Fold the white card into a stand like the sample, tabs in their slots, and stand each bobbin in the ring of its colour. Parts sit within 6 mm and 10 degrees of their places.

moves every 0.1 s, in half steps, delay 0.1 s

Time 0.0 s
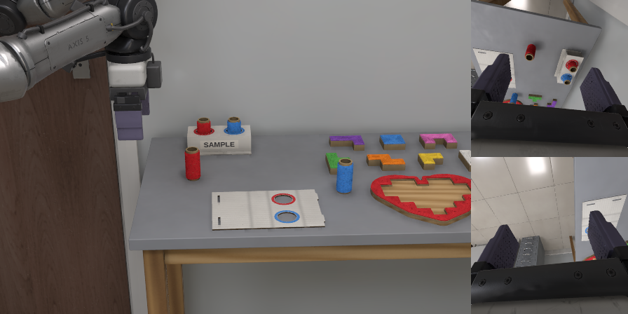C525 R457607508500600500497500600094e404566446 L442604600500600500498500600094e372586631

hold
B503500499
B512500496
B523500493
B535500489
B545500486
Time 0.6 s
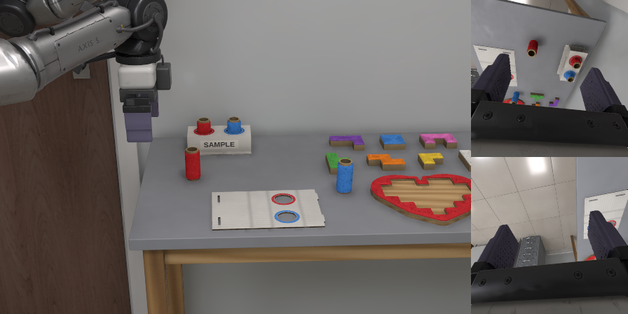C525 R462607506500600500499500600094e408566445 L449604599500600500499500600094e377586631

B554501483
B560502481
B564503480
B565504480
B564505480
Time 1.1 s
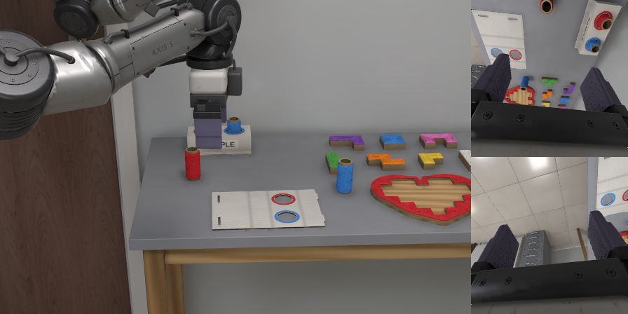C525 R492607498500600500506500600094e431566441 L485604591500600500506500600094e413586628

B562506480
B557506481
B551506484
B542505487
B532504490
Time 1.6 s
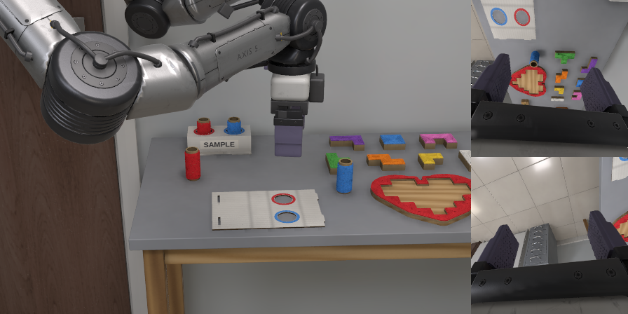C525 R520606491500600500513500599094e457566437 L520604584500600500513500599094e452586625

B521504493
B509502496
hold
hold
hold
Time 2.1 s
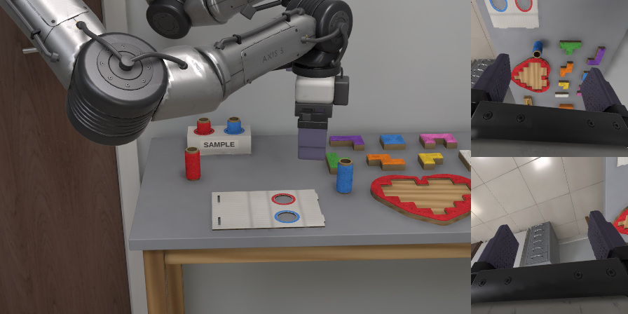C525 R526607488500600500514500599094e464566436 L527604582500600500514500599094e464586624

hold
hold
hold
hold
R494508511497492497460 L500508496500492500464e502498504
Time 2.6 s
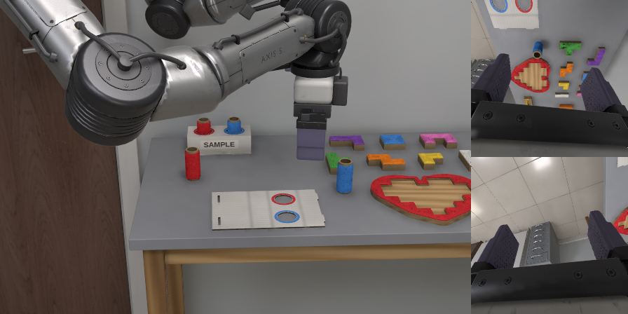C525 R526607489500600500514500599094e464566436 L527604582500600500514500599094e463586624

R486518522492482492460 L502518490500482500500e505494507
R478526534489474490460 L501526487501474502500e506496504
R474528540485470487500 L502530484501468502500e506498499
R473530543485470487500 L503532481501466502500e505500496
R473530543485468487460 L505532481502464499500e504500494
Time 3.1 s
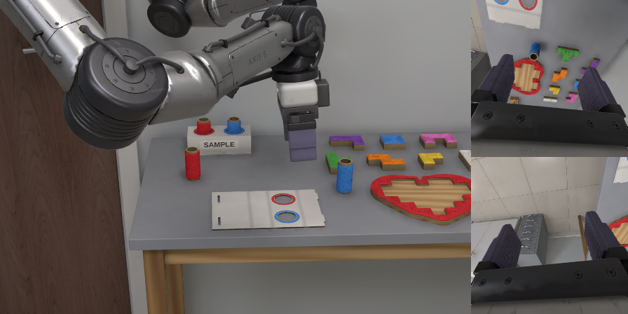C525 R522612496510599491494509599081e464568438 L528610579499600501493499600081e465585625

R474532540485468487460 L505532481502464499500e499506483
R474532540485468487460 L502534479501466502500
R473530543485468487460 L502534479501466502500
R474530544485468487460 L503532481500466500500
R476530544485470487460 L503532483500466500500
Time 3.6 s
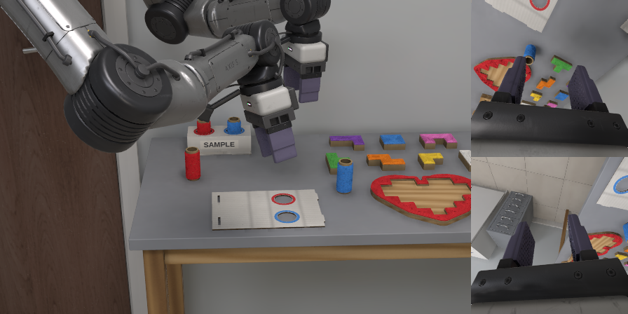C525 R514621508526595483467525591042e463571443 L529619573498600501461498592058e464587619

R476530544485468487463 L501534482501466502500
R475530542485468485500 L503534481503466501500
R473530543485468485500 L503532481502464499500
R473528543485468487500 L503532481502464499500
R474528544485468487500 L503532481501466502500
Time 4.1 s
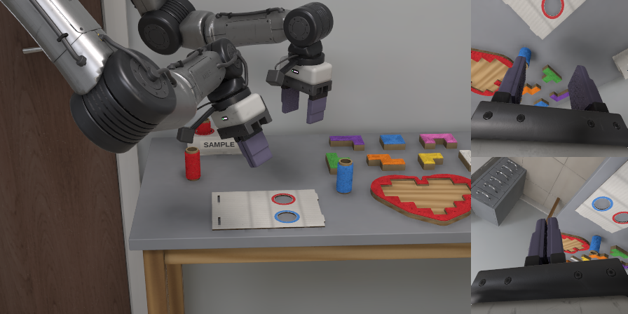C525 R508629519544588480447543573000e464575451 L530628568497600501433497574058e462591610

R474530544485468487500e506506534 L503532481501466502500
R474530544485468487500 L503532481500466500500
R475528546485468487500 L503534481502466499500
R472530545485470487500 L502534479503466501500
R472530545485468487500 L502532479501466502500
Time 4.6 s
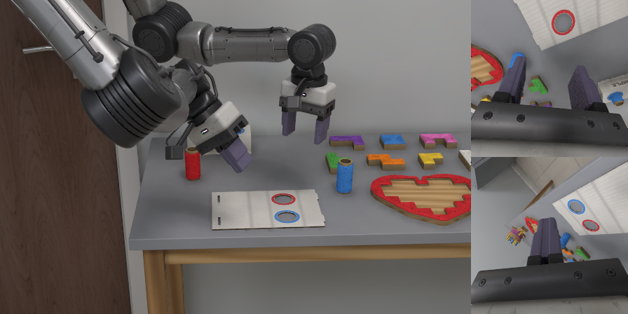C525 R501637532560578484435559548000e465577460 L530637563495600501413495549058e460592600

R474530544485468487500 L505530481500466500500
R475528546485468487500 L505532481502466499500
R473528547485468487500 L503532481502464499500
R473530547485468487500e500506544 L503534481501464502500
R472534545486468489500e497506547 L503538481501466502500
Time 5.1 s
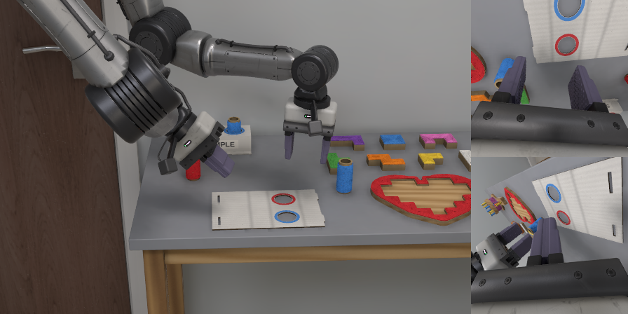C525 R493645544573568494434573518000e463580471 L531646558494600500402494517058e459593591

R477548541486472489500e484512549 L504554485500472500500
R480566533490478491500e472520552 L502568486502478499500
R486570522493486494500e471520543 L499568494502486499500
R492558508 L500554496
R498534501 L502530499
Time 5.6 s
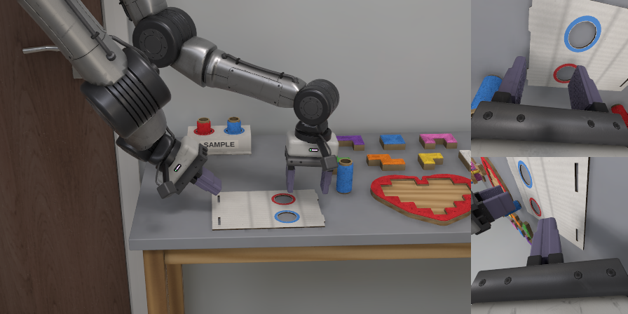C525 R488660553579561503439579498000e459584485 L532662555493600500400493496058e462591584

hold
hold
hold
R502518499 L501518502
R503534501 L501536502
R499532503 L498534501
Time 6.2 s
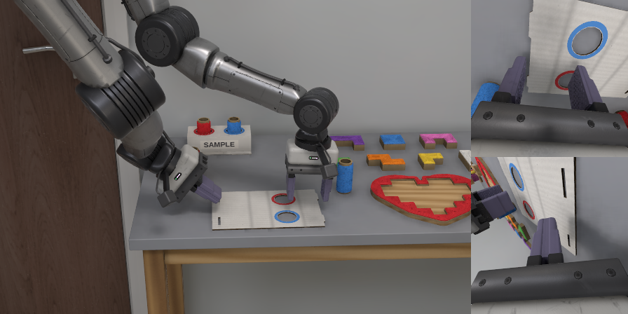C525 R488664553579561503439579498000e456586487 L532666554493600500400493497058e464590583

R498522501 L496524500500500500485
R499518498 L490520498499500498500
R501516497 L484518498
R499516498 L482518499500500500500
L482518499
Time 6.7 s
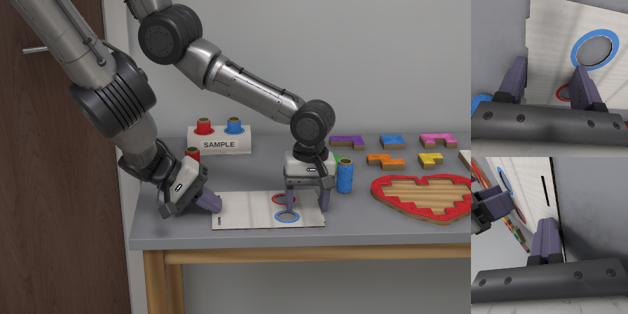C525 R488670553579561503439579498000e452587491 L531671555496600500400496497057e465589582

hold
R501514497
hold
hold
L478518499499500503504
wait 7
L478516499501500487500
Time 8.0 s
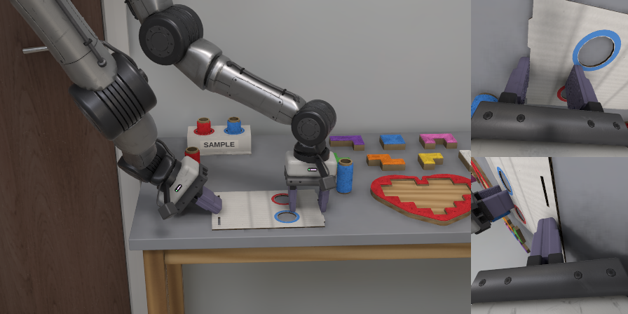C525 R488670553579561503439579498000e452588491 L532671555496600500400496496049e465589582

L476514500501500473490
L476512500501500467500e431532526
L474512501500500465500e432528528
L473512499502500464500e434524523
L476510500502500471510
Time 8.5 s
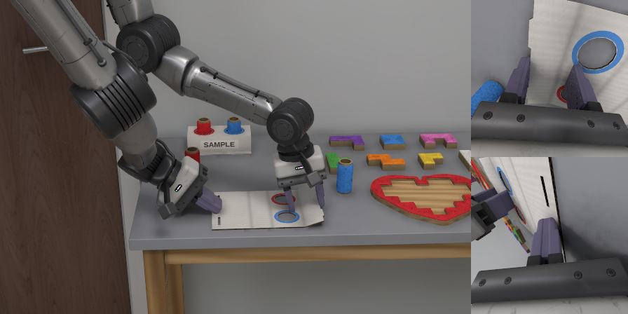C525 R488670553579561503439579498000e452587491 L532669555523597501403523496048e453595586

L489508500500500496506
L504508500498500521500
L507510501497500534500
L503508501498500536500
L498510501498500536500
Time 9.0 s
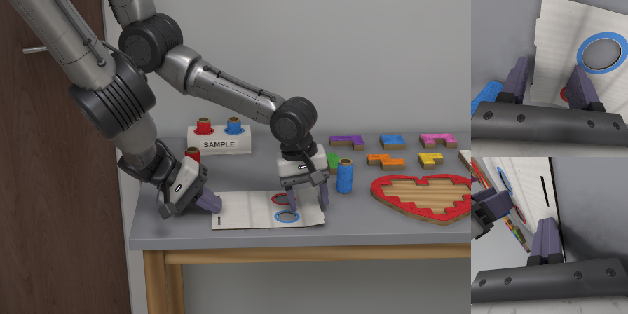C525 R488670553580561503439580498000e452587491 L533669555515599500401515496054e455594586

L497508499499500533500
L498504501500500520500
hold
hold
hold
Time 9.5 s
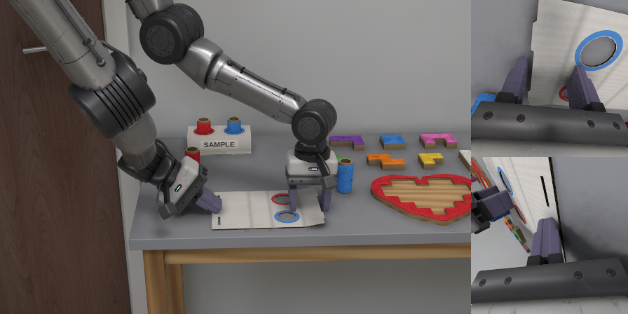C525 R488670553580561503440580498000e452587491 L533671555497600500400497496054e466588582

L485506500499500498500
L471510500500500496500
L474506501502500484500
L478500501501500473500
L476496500501500469500
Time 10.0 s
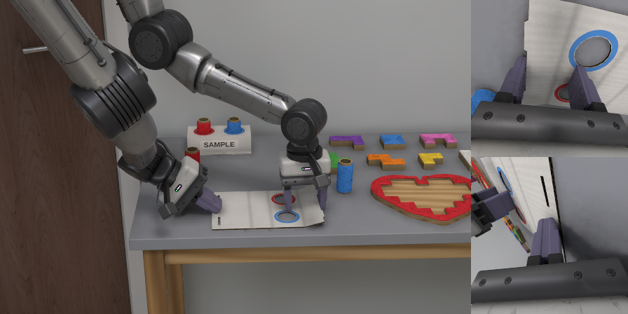C525 R488670553579561503439579498000e452587491 L531670554507600500400507496056e460592584

L471492500501500469500
L467488499499500474500
L461490500501500482500
L458500499501502487500e450512520
L461510500501500487486
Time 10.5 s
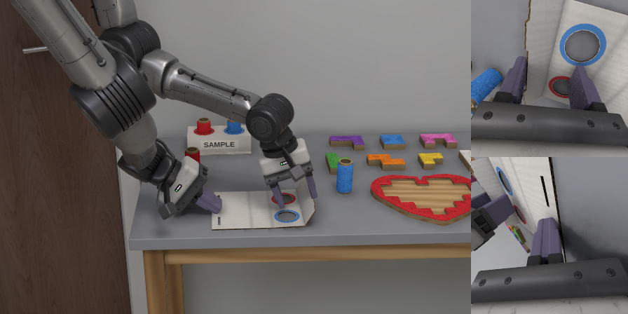C525 R488670553579561503439579498000e452587491 L526666554532595501405532496056e443598589

L471514500502500484500
L478516501502500479472
L492512501500500471500
L499508503503500466462
L514508502502500464500
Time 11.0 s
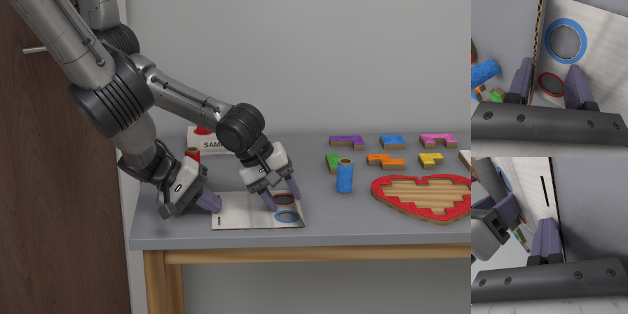C525 R488670553580560503440580498000e452587491 L521667554552586502414552497039e432600591

L529510502501500467466
L518506501500500480500
L509502500
hold
hold
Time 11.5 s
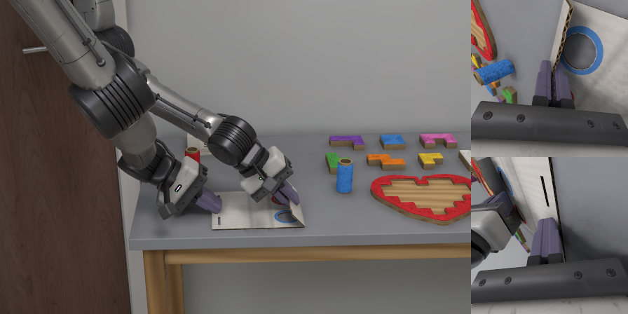C525 R488670553580560503440580498000e452587491 L526668554567575502425567497003e429600589

L498478501e493502514
L492454501
L483440501
L474440501
L463442501e457500517
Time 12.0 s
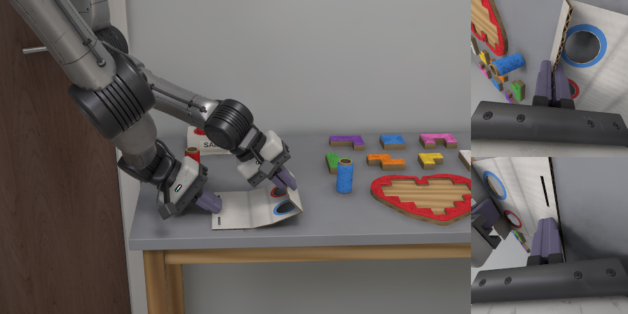C525 R488670553580561503440580498000e452587491 L524658554566575502425567497003e426600592

L453446499e453500518
L447456499
L443462499
L436470498
L434480499
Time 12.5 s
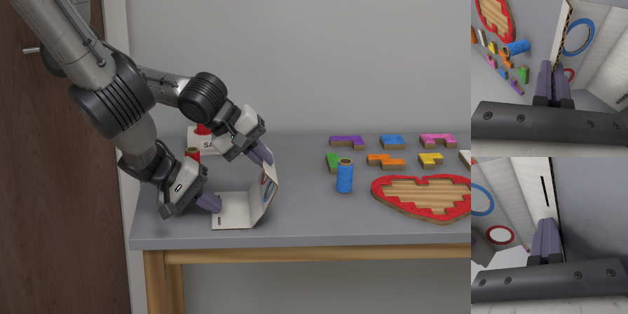C525 R488670553580561503440580498000e452588491 L511645554567574502426567497003e413600595

L443490499e450490511
L454496501e464492512
L474500501
L492504501
L507516501
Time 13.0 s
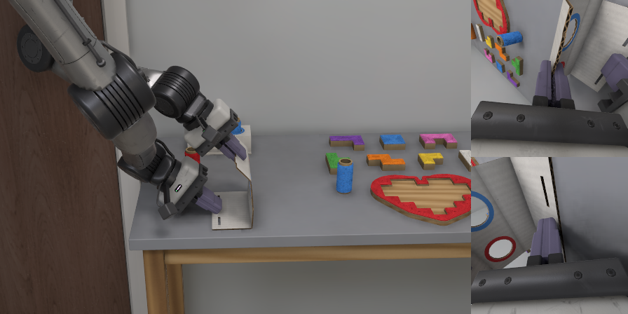C525 R488670553580560503440580498000e452587491 L500642553567574503426567497003e401598597

L514530502
L514542502
L510548502
L503540501
L496528502
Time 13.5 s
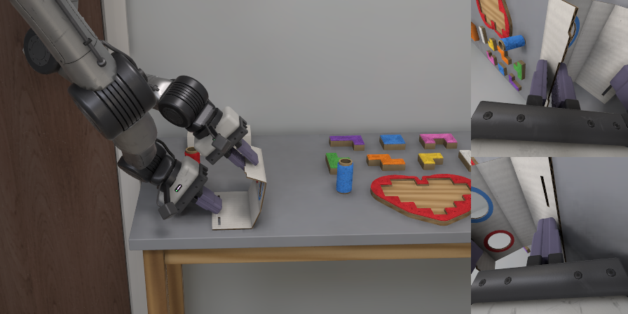C525 R488670553579561503439580498000e452587491 L505647553569572503428569497012e404598596

L505514502
L519506503499500507511e531506506
L528502503501500506500
L525500502
L512502501
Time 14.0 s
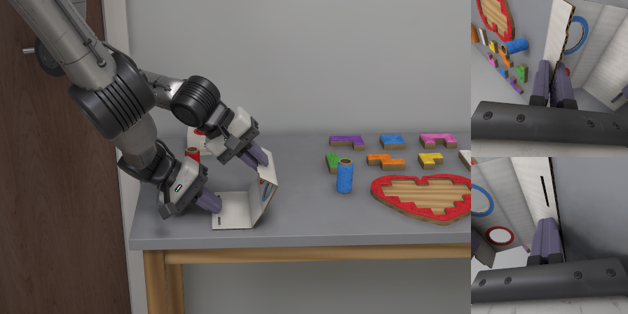C525 R488670553580561503439580498000e452588491 L511646554569573503427569497006e410600596

L503502501
hold
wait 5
L498502501
hold
hold
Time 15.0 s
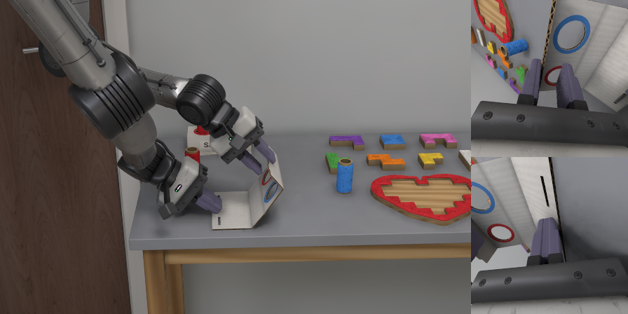C525 R488670553580560503440580498000e452587491 L512647554567574503426567497024e412600595

L492476501499500503500
L489454500499500507500
L505458502500500520500e525502502
L527476501499500531500
L540486502499500538500
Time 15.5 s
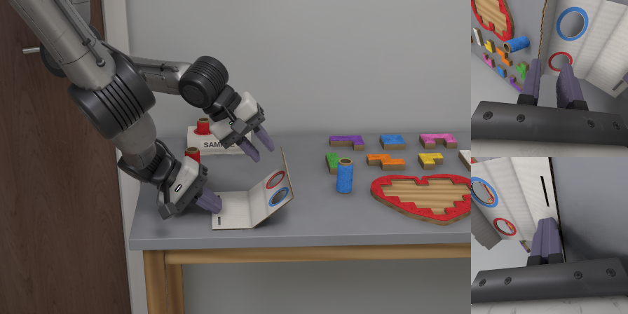C525 R488670553580560503440580498000e452587491 L512639554559581502419559497024e413600596

L538496501498500540500
L538506501497500538500
L538514503499500538500
L538516503500500539500
L536514502497500538500e588482481
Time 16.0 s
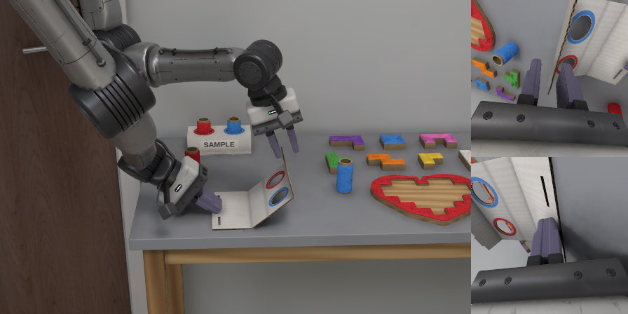C525 R488670553580560503440580498000e452587491 L522640554527596501404527497024e434599590

L536516502497500538500
L532522503499500538522
L513546499499500538500
L491568500498500536500
L474558501500500529500
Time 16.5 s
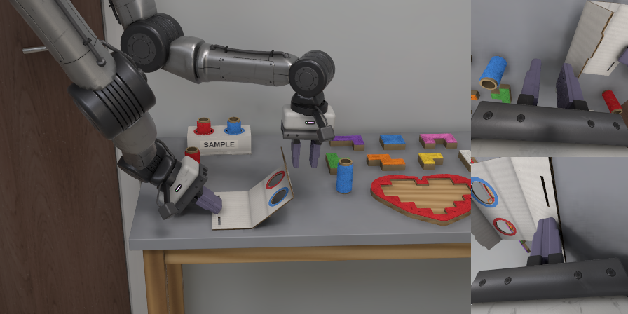C525 R488670553580561503440580498000e452587491 L529649555491600500400491497025e456593584

L465532500499500518500
L453512499500500509500
L445500500
L436502500
L432506499
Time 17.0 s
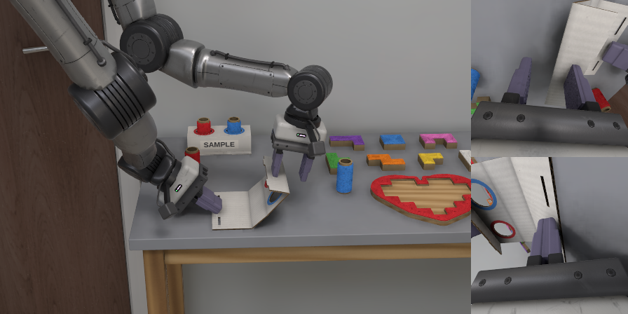C525 R488670553579561503439580498000e452587491 L520653554479598499402479497046e455593582

L441514500
L445522500e453514512
L456524500e464510512
R501512497 L467522499
R501502497 L480514500
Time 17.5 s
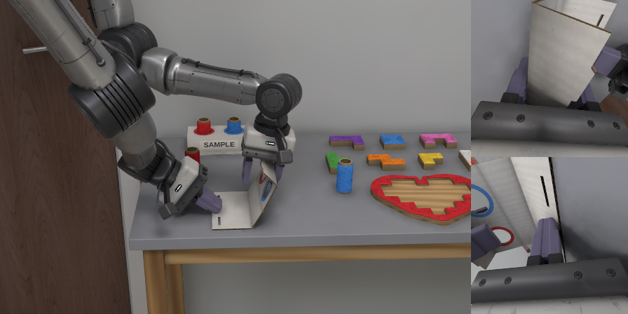C525 R488670553580560503440580498000e452587491 L507657554480598499402480496047e442597584

R495492498 L487508499
R457492497 L489506500
R423494495 L489508500
R437498497 L487510499
L485512500
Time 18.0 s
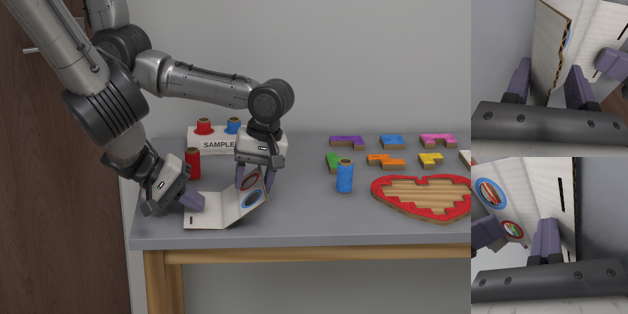C525 R477668553579562503438579498000e450589488 L504659554479598499402479497046e439598585

R509500500 L488510499
R516500502 L488510499
R525502502 L491508500
R538502501
R535500500
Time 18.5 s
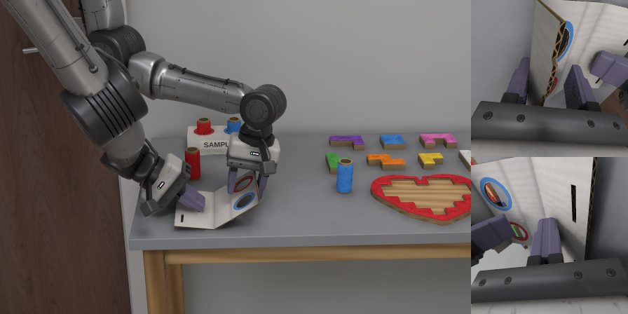C525 R481668553579562503438579498000e450589488 L500661554479598499402479497046e437598585

R522500501
R507502501
hold
L500500500
hold
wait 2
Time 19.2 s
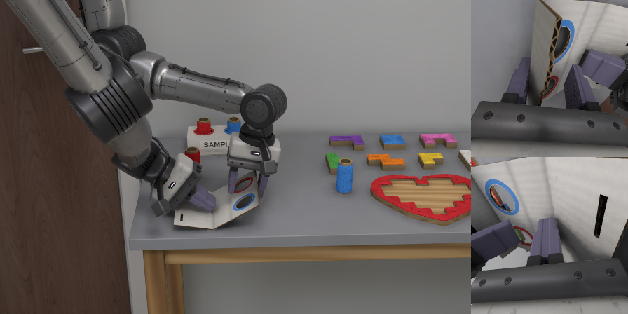C525 R485668553579562503438579498000e451588488 L501661554480598499402480497046e437598585

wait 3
L504496500499500494500
L509492500501500487460
R498502501 L513490501502500479460
L516488502502500475460
L518484501500500471500
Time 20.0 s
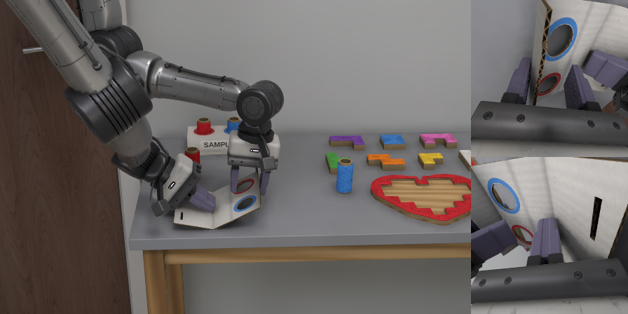C525 R485668553579562503438579498000e451588488 L503660554489599500401489496046e434599586

L518484501501500473460
L513488501502500479464
L509492500500500485500
hold
hold
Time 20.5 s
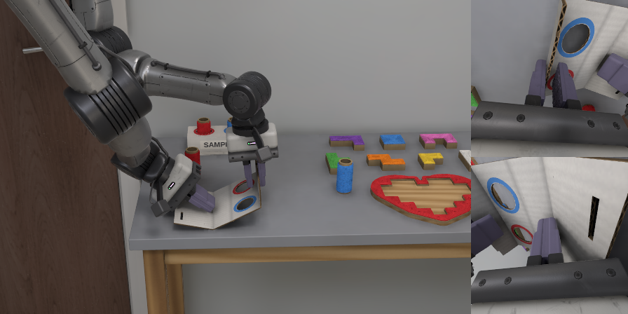C525 R485668553579562503438579498000e451588489 L507656554510600500401510496009e428600588

hold
hold
hold
R504492498
R508484499
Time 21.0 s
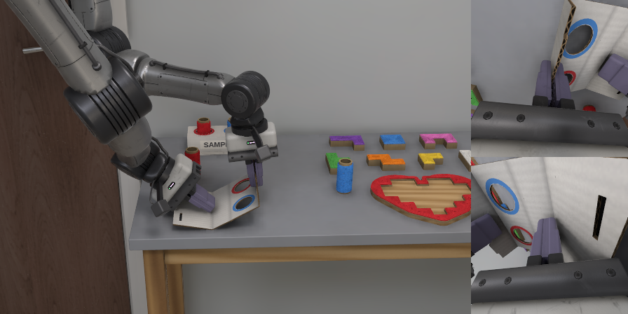C525 R485668553579562503438579498000e451588489 L507656554511599500401511496003e428600588

R518488501
R527496501
R525506502 L500498500
R517512499 L497498499
R509514500 L493498499
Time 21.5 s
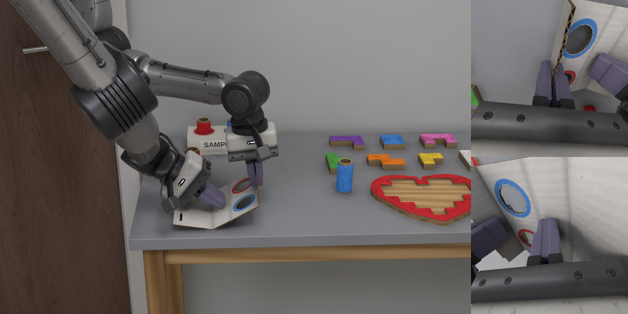C525 R490667553579562503439579498000e453587488 L507656554511599500401511496003e428600588

R507516501 L487498499
R507520501 L481498497500500500500
R507522501 L475500498501500497500
R506520499 L468496497500500496500e468504512
L464488498500500496500
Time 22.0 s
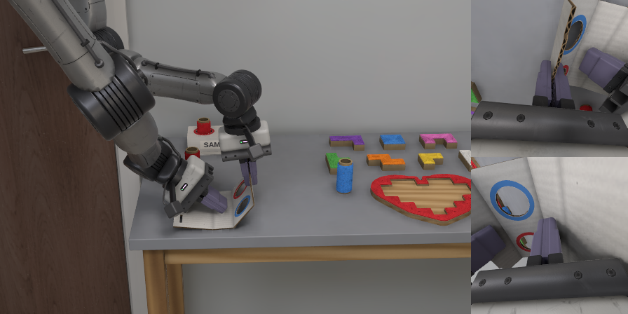C525 R491669553579561502439579498000e452587490 L503655554514599500401514496003e425600589

R504514500 L464488498501500493500
L464492498501500493500
L469496499500500496500
L477498497501500497500
L484500498
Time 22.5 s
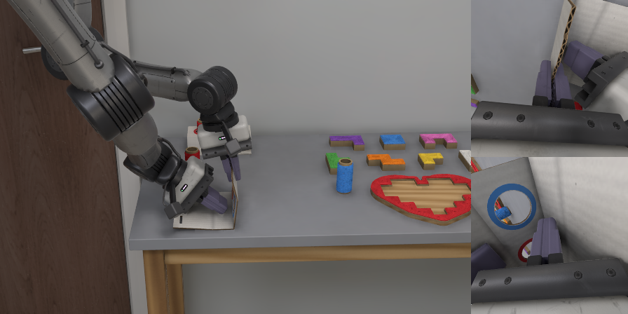C525 R491670553579561502439579498000e452588491 L495653554521598500402521497003e415600592

hold
hold
hold
R502502499e507494501 L497500499500500500500
R496490500 L497498499501500497500
R478486499 L496492500501500488500
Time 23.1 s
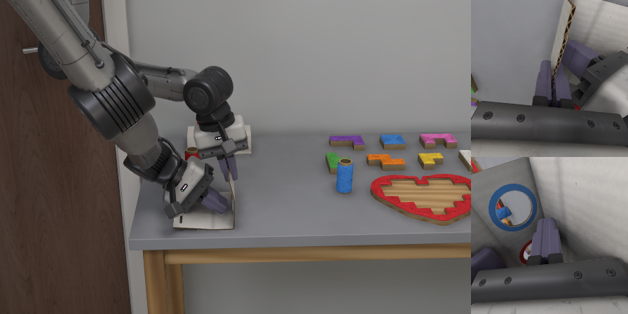C525 R491669553579561503439579498000e453587490 L495653553522598501403522497003e413600592

R458486499 L493490499501500478500
R437490497 L496488500501500469500
R429498497 L501484502502500464500e461492520
R430502496 L498486501501500462500e460492518
R438508499 L498490501501500462500e460492513
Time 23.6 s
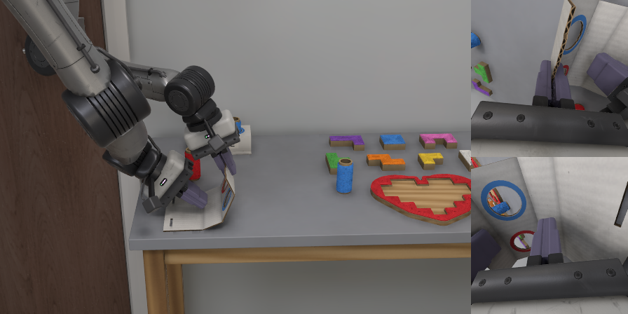C525 R479666552579562503438579498000e450589486 L494650553543590501410543497003e405599595

R459514501 L499494498503500466500e466492506
R482518499 L500496500502500471500
R496520500 L503498501500500480500
R498520501 L500500500500500491522
R497518499
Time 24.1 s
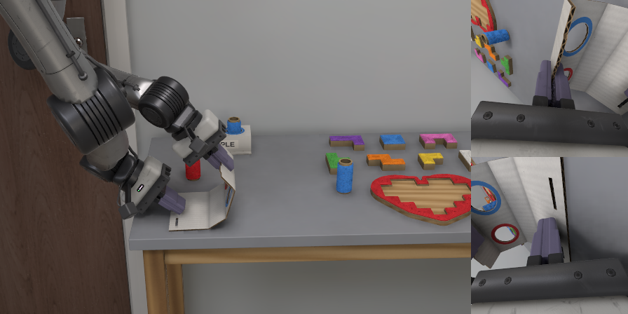C525 R470669552579561503439579498000e445592487 L493648553566575502425566497003e396596597

hold
hold
hold
hold
hold
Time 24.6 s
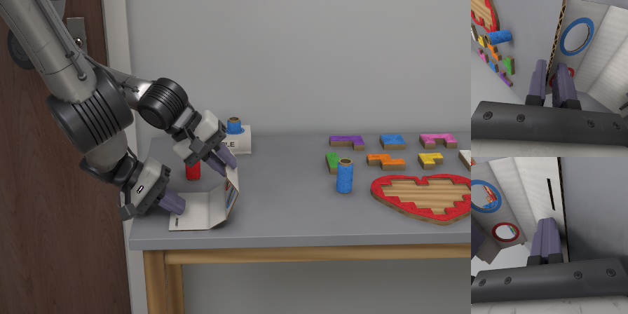C525 R470670552580560502440580498000e444592488 L494648553567574502426567497017e396596597

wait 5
L497500503
hold
hold
hold
L483480501
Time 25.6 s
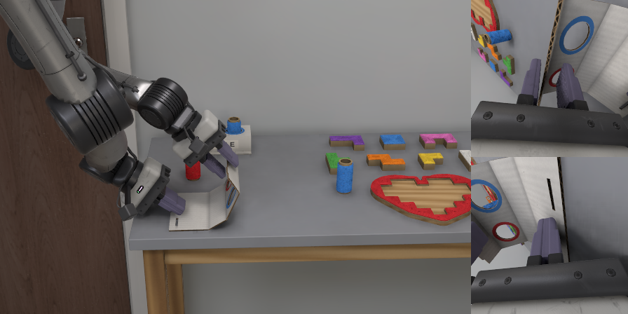C525 R470670552580560502440580498000e444592488 L494648553567574502426567497025e396596597

L470460500500500504500
L486460502499500518500
L516470502500500529500e542512497
L534478503498500536500
L534488503497500538500
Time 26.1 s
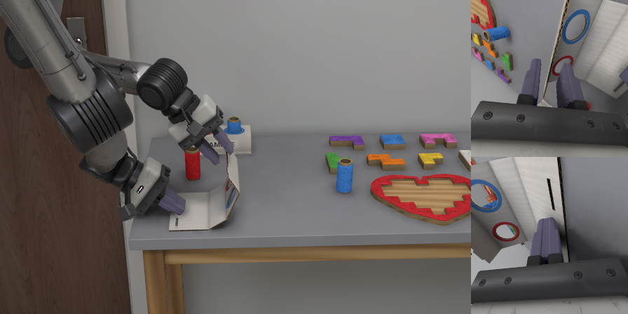C525 R470670552580560502440580498000e444592488 L492640553558581502419558497025e397597597

L536502502497500538500
L538514501499500538500
L538518501500500539500
L536518502499500538500e586504477
L535518504499500538500
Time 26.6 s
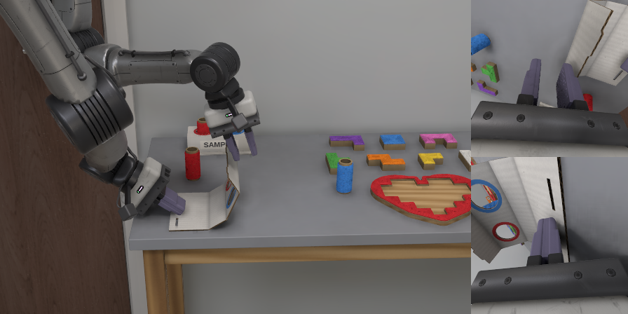C525 R470670552580560502440580498000e444592488 L502641554526597501403526497025e417600589

L533522505499500538500
L520538500497500538500
L501556502499500538522
L484560503499500531500
L471550500499500522500
